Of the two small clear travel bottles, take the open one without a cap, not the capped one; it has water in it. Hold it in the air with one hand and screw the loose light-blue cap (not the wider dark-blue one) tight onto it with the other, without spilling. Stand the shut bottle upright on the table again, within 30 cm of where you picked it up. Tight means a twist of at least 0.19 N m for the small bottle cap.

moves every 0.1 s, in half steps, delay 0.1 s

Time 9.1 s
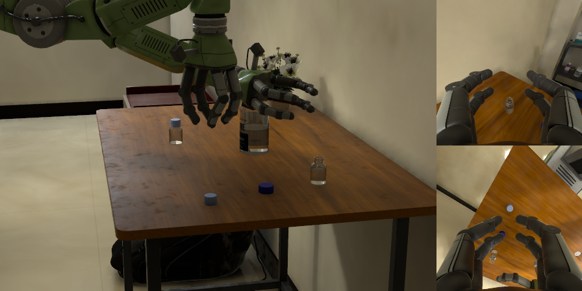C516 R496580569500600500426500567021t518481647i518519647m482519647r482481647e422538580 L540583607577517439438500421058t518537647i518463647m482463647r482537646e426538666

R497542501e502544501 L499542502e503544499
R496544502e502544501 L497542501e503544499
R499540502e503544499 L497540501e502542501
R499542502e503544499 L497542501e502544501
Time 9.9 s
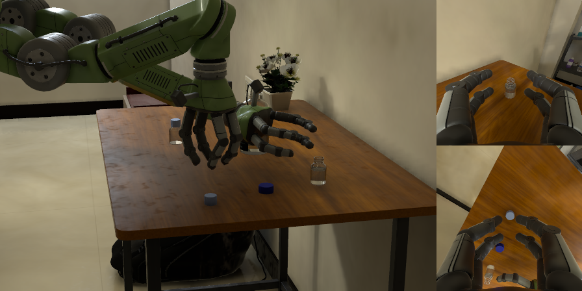C516 R496598569500600500426500567021t518481647i518519647m482519647r482481647e422555580 L540601607577517439438500421058t518537647i518463647m482463647r482537646e426555666

R499516502e504524500 L498516503e499522502
R499506502e503510499
hold
hold
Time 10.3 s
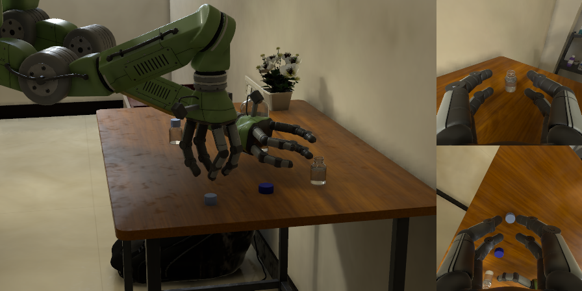C516 R496602569500600500426500567021t518481647i518519647m482519647r482481647e422560580 L540605607577517439438500421058t518537647i518463647m482463647r482537646e425560666

hold
R496504502 L502502497
R498512503 L505506491
R497520505e502504501 L510510487e514518492
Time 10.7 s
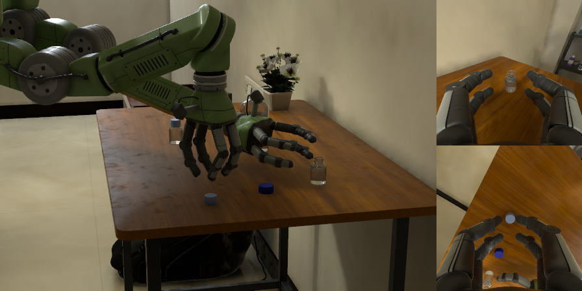C516 R496603569500600500426500567021t518481647i518519647m482519647r482481647e422561580 L541606606577517439438500421058t518537647i518463647m482463647r482537646e426561665

R497526505 L516514484
R496530502 L518514480
R497532501 L519510479
R499532502 L518512480
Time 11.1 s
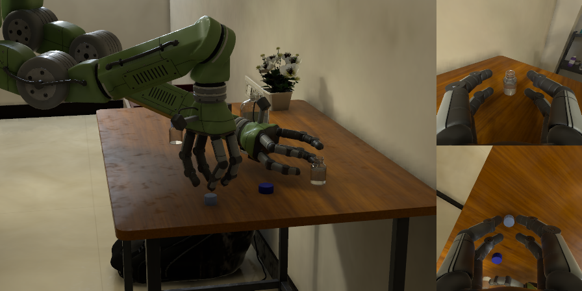C516 R495609570500600500426500567021t518481647i518519647m482519647r482481647e421564581 L545609602577517439438500421058t518537647i518463647m482463647r482537646e431564663

R499528502 L519508483
R497520501 L516506488
R497514501501498498500 L509504492
L505500496
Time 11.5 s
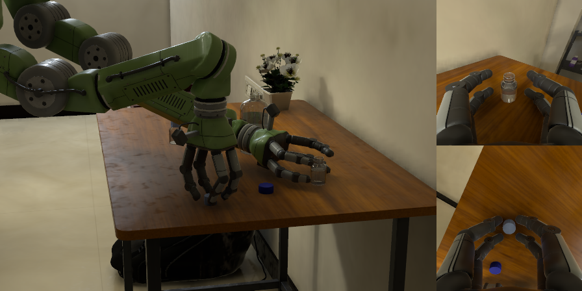C516 R496615570500600500426500567021t518481647i518519647m482519647r482481647e420566581 L549611599577517439438500421058t518537647i518463647m482463647r482537646e435564660

R497500501500500500500 L500498500
Re503498499 Le494516503
hold
hold
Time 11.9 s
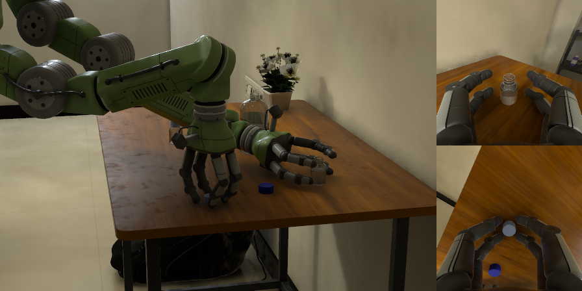C516 R495616569500600500425500566021t518481647i518519647m482519647r482481647e420567581 L549611598577517439438500421058t518537647i518463647m482463647r482537646e436566660

R499498502
L497498501
hold
R496498502
hold
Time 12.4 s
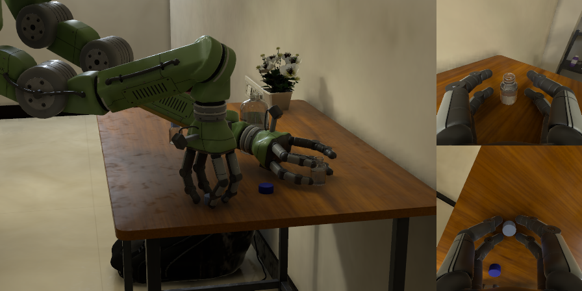C516 R496616570500600500425500566021t518481647i518519647m482519647r482481647e420567581 L550611598577517439438500421058t518537647i518463647m482463647r482537646e436566660

hold
hold
Rt500505500i500494500m500494500r500506500
L498498503
Rt500506500i500494500m500494500r500506500
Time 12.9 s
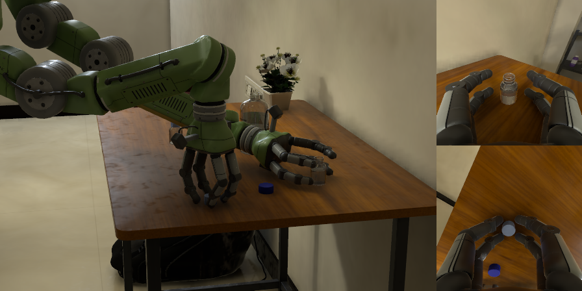C516 R495616570500600500425500566016t518484647i518516647m482516647r482484647e420567581 L549611598577517439438500421058t518537647i518463647m482463647r482537646e436566660

Rt500505500i500494500m500494500r500506500
Rt500505500i500494500m500494500r500506500
Rt500505500i500494500m500494500r500506500
Rt500505500i500494500m500494500r500506500
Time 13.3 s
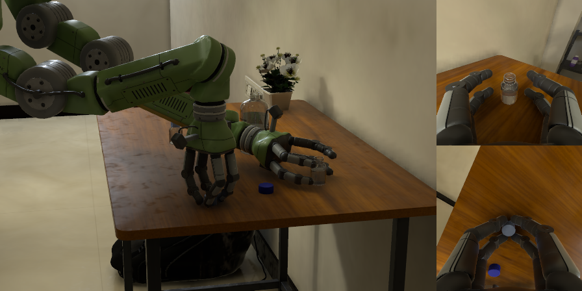C516 R495616570500600500425500566001t518491647i518508647m482508647r482492647e420567581 L550611598577517439438500421058t518537647i518463647m482463647r482537646e436566660

Rt500503499i500495498m500495498r500505498
Rt500515493i500479489m500478489r500521489 L496496502
Rt500525485i500465476m500464476r500535476 L495496501
Rt500530480i500459468m500459468r500541468
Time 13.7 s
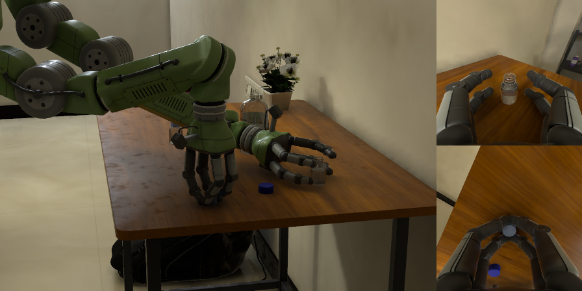C516 R495616570500600500425500566000t518495646i518505646m482505646r482495646e420567581 L549611598577517439438500421058t518537647i518463647m482463647r482537646e435566660

Ri500460469
hold
Rr500540469
Lt500519500i500482500m500512501r500489501
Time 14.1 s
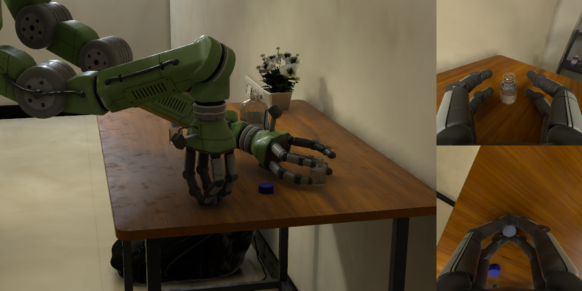C516 R495616570500600500425500566000t519496646i518505646m482504646r482495646e420567581 L549611598577517439438500421058t518537647i518463647m482463647r482537646e435566660

Lm500516498r500485498
Lt500516500i500483499m500517497r500483497
Lt500511500i500488499m500517495r500483495
Lt500509500i500491500m500516495r500484495
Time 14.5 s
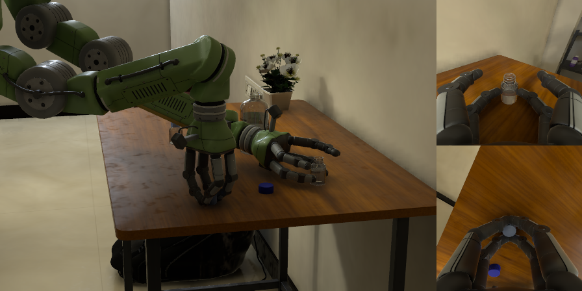C516 R495616570500600500425500566000t519496646i518505646m482504646r482495646e420567581 L549611598577517439438500421096t518557647i518445647m482478645r482523645e435566660

Lt500508500i500493500m500516494r500484494
hold
hold
hold
